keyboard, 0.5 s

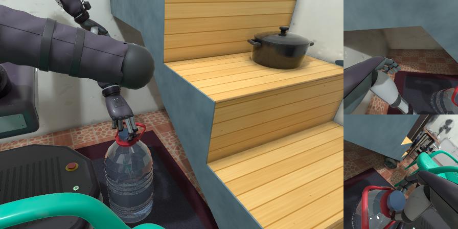R -153 517 714, 0 100 0, 60 0 -80, 47, tips 17 9 140, 24 71 140, 6 71 140, -9 37 58, -23 36 52. L -289 313 1010, 20 90 -39, -58 -21 -79, 114, tips 15 24 137, 21 -109 141, 4 -109 141, -13 -110 136, -28 -111 118. Camera 501, 2 52 86, 100 -3 0

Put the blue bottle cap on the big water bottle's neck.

R> r3 w1 q12 z21 thumb 1 -27 1 index 1 22 2 middle 0 22 2 ring 0 -2 4 little 0 -2 4
